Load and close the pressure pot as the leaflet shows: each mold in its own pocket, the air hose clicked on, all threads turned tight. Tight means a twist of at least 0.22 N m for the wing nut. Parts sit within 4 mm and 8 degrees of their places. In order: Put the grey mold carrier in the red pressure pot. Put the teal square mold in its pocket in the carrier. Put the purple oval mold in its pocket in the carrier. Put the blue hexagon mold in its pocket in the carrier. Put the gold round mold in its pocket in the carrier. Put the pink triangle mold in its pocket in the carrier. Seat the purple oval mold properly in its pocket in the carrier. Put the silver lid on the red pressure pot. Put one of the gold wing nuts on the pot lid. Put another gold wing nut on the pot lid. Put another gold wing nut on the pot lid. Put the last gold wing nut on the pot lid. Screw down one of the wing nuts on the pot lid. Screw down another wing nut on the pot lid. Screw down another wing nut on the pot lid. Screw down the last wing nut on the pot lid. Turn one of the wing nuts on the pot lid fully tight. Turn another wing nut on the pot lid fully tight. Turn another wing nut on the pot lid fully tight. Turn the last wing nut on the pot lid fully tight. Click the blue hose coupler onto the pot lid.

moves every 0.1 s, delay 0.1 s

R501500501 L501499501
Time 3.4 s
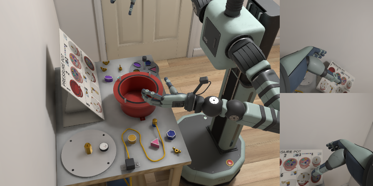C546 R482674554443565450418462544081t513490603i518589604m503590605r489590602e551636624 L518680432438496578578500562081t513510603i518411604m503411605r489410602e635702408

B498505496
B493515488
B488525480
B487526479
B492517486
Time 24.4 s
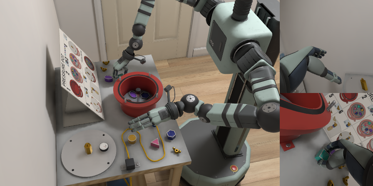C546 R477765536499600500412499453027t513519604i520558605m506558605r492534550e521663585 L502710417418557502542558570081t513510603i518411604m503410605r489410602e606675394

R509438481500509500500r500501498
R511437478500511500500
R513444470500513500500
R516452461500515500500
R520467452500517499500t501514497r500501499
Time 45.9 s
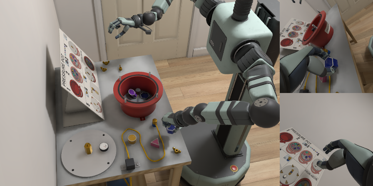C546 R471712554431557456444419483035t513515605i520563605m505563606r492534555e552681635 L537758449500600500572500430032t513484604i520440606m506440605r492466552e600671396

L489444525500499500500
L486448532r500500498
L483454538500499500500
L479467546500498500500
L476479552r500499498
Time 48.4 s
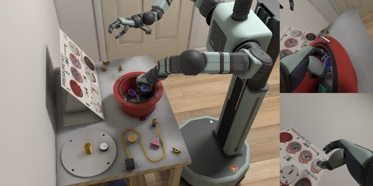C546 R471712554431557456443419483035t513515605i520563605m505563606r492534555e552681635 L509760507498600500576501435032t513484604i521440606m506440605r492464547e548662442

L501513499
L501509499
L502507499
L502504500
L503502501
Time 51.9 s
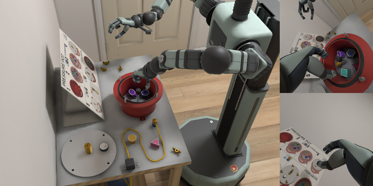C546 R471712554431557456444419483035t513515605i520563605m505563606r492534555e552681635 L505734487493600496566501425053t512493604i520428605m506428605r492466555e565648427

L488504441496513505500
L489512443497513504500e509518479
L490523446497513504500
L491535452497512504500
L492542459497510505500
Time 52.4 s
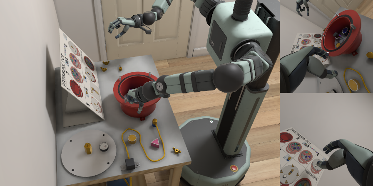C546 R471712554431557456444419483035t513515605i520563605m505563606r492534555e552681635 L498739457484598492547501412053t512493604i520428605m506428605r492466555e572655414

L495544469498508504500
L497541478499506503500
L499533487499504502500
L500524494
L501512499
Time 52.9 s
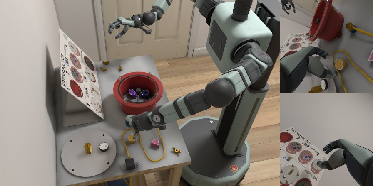C546 R471712554431557456443419483035t513515605i520563605m505563606r492534555e552681635 L495760442477597492534500406053t512493604i520428605m506428605r492466555e567669413

hold
hold
hold
hold
hold
L501507501t500496500i500504500m500504500
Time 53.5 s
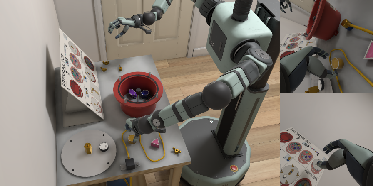C546 R471712554431557456443419483035t513515605i520563605m505563606r492534555e552681635 L495763441477597491534500406053t512493604i520428605m506428605r492466555e566671413

L501515501t500494500i500506500m500505500
L501517501500500499500m500505500
L501514500t500495500i500505500m500505500
L501508500t500496500i500505500m500505500
L501503500t500496500m500505500
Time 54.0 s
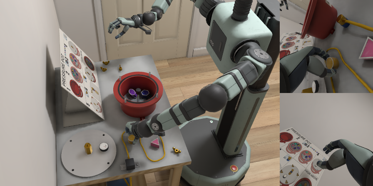C546 R470712554431557456443419483035t513515605i520563605m505563606r492534555e552681635 L495770442478597491534500406040t513487605i520435605m506434605r492466555e564675414

Lt500496500i500504500m500505500
Lt500496500i500504500m500506500
Lt500500499i500499500m500501500
Lt500495499i500501500m500502499
L501497500t501489498i500503499m500504498r500500498
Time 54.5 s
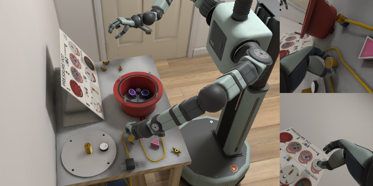C546 R471712554431557456443419483035t513515605i520563605m505563606r492534555e552681635 L495770442478597491534500406035t512486604i520438605m506439606r492466555e564675414

L501486501t501486498i500506499m499506498
L501472503r500500497
L500456508i499506499m500507498e510474498
L500445514500501500500m500507498r500500498e511469500
L499439520500502500500r500500498
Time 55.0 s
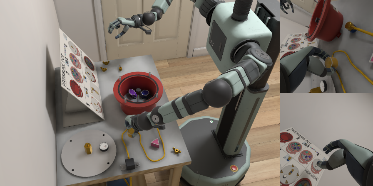C546 R471712554431557456443419483035t513515605i520563605m505563606r492534555e552681635 L494757444477597491534500406032t513483604i520438605m505439605r492466552e566668413

L498440525500503500500r500500498
L497446533500503500500
L496454542501503500500r500500498
L496470552501503500500
L494486559500503500500
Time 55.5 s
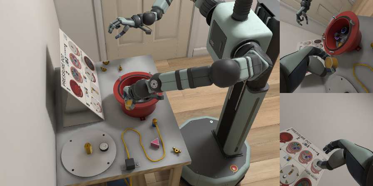C546 R471712554431557456444419483035t513515605i520563605m505563606r492534555e552681635 L493730461477597493529500404032t513483604i520438605m505439605r492466549e569652418

L494499563500503500500r500499499e474501530
L494508561500503500500
L496520551500503500500
L497531538
L499540520t500488498r500499499
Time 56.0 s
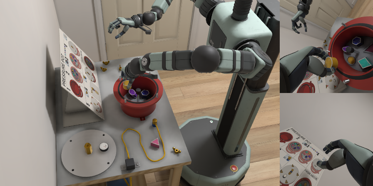C546 R470712554431557456443419483035t513515605i520563605m505563606r492534555e552681635 L489734491477597494524499403032t513483604i520438605m505439605r492465548e557651434

L500542505
L501536498
L502526498
L502513500
L502504500500500501500
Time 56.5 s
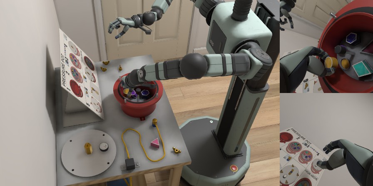C546 R470712554431557456443419483035t513515605i520563605m505563606r492534555e552681635 L488752494477597494524500403032t513484604i520439605m505439605r492464547e550662438

hold
hold
L501508498500501498500
L501518498500502497500
L501525499e493521503
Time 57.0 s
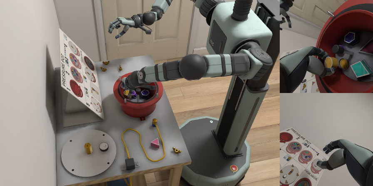C546 R471712554431557456444419483035t513515605i520563605m505563606r492534555e552681635 L489755494478597494523499403032t512484604i520439605m505439605r492464547e549664438

L501524500500501499500e494521502
L501519499
L501513499
L501510499
L502508500
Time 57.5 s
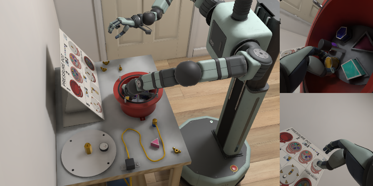C546 R471712554431557456443419483035t513515605i520563605m505563606r492534555e552681635 L488765494480598495522499402032t512484604i520439605m505439605r492464547e546672439

L501505501
hold
L501500501
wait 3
Lt500493499i500503500m500503499
Lt501500500i500499500m500500501
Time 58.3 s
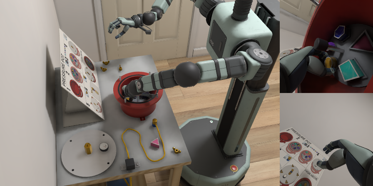C546 R471712554431557456443419483035t513515605i520563605m505563606r492534555e552681635 L488767495480598495522499402034t512486605i520439605m505439606r492464547e546674440

Lt500501500m500499500
Li500499500
Lt500501500i500499500m500499500
Li500498500m500498500
Lt500504500i500495500m500495500
Lm500494500r500501504
Lt500502500i500496500
L501496499r500501505
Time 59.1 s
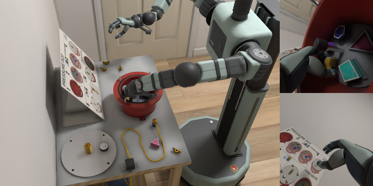C546 R471712554431557456443419483035t513515605i520563605m505563606r492534555e552681635 L488767495480598495522499402043t512489605i520434605m505433605r492465549e546674440

L501485499r500501505
L501471499
L501454500
L502443497500498500500r500500501
L507441486502492499500e522465481
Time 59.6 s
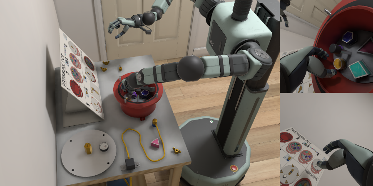C546 R470712554431557456443419483035t513515605i520563605m505563606r492534555e552681635 L488753495479598495522499403045t512490605i520432605m505432605r492466555e548666439

L515449472503485498500
R502499498500500501500 L522466458505477498500
L526482450507472498500
L527493448508469499500
L526497451508468499500
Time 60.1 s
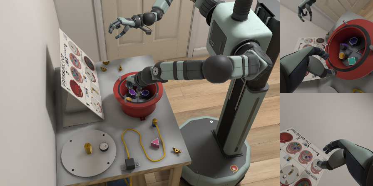C546 R471712554431557455444419483035t513515605i520563605m505563606r492534555e552682635 L498734477484599496556506417045t512489605i520432605m505432605r492466555e565652423

L526500454508468500500
L525503455508468500500e542514466
R501499500 L525509455508468500500
L524518456508468501500
L523530459507468502500
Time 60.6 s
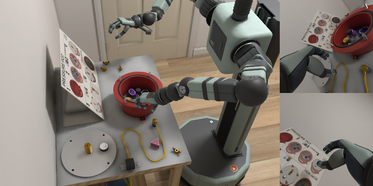C546 R471712554431557455444419483035t513515605i520563605m505563606r492534555e552682635 L511736453484599502592516463045t512489605i520432605m505432605r492466555e588657404

L522541463507470503500
L518546469506474503500
L514545475504479503500
L509537485502487502500
L505527493500494501500
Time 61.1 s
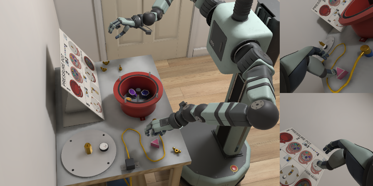C546 R471712554431557455444419483035t513515605i520563605m505563606r492534555e552682635 L520758436478597504597522510045t512489605i520432605m505432605r492466555e598674396

L502514499
hold
hold
L501499500
L501500500t501498500i500502500m500502500
L501507500501500500500t501495500i500505500m500505500
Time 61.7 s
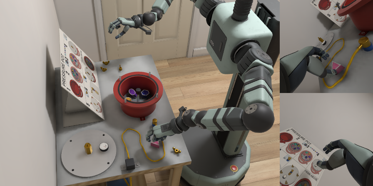C546 R471712554431557455444419483035t513515605i520563605m505563606r492534555e552682635 L520763435477597503597522513045t512489605i520432605m505432605r492466555e596678396

L501514501m500505500
L501517501t500495500i500505500m500505500
L500515500t500496500i500504500m500505500
L501509500t500496500i500504500m500505500
Lt500496500i500504500m500505500
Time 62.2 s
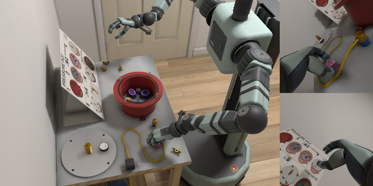C546 R471712554431557455444419483035t513515605i520563605m505563606r492534555e552682635 L520770436477597504597522513031t513483605i520439605m505440605r492466555e592681397

Lt500496500i500504500m500505500
Lt499500500i500504500m500505500
Li500505500m500506500
Li500505500m500506500
Lt500499500i500505500m500507499
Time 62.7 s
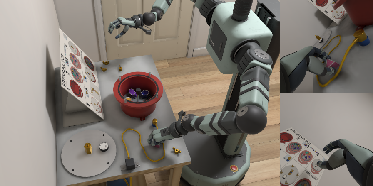C546 R471712554431557455444419483035t513515605i520563605m505563606r492534555e552682635 L520770436477597504597522513026t512483605i520444605m505446606r492466555e592681397

Li500506500m500502499
Li500506500
L502500501i500507499
Li499508499
Li499508499
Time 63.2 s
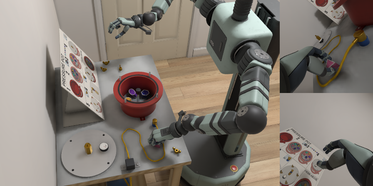C546 R471712554431557455444419483035t513515605i520563605m505563606r492534555e552682635 L521770436477597504597522513024t512484605i521449606m505448606r492466555e592681397

Li499508499
Lt501493499i499505498m500502499
L501493500500501500500t501488498i498506498m500504499r500500499
L502481501500502500500t502483497i497507497m500506498r500500497
L505465503500509500500t502482496i497509496m500507497e532488492
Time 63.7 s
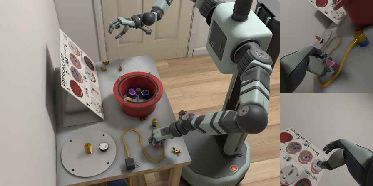C546 R471712554431557455444419483035t513515605i520563605m505563606r492534555e552682635 L521768436477597504597522512021t512484605i521451606m505448605r492466555e592681397

L512451506500518500500t502483496
L518445509500526500500t502485497i498509497m500506497r500500498
L522447512500532500500t501487497i498508497r500500498
L522452514500534500500t502486497i498509497r500500498
L520458516500534500500t502484496m500507497r500500498
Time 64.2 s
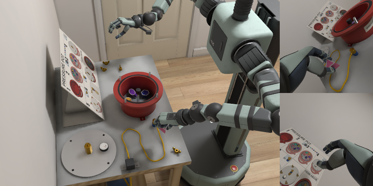C546 R471712554431557455444419483035t513515605i520563605m505563606r492534555e552681635 L528744440480597512594522473021t512483605i521451606m505448605r492466551e617680394

L519465519500534499500i498509497r500500498
L517472523500534499500r500499498
L516480527500534499500
L514488531500534500500
L511494534500533500500t501488498i498508497m500505498r500499499
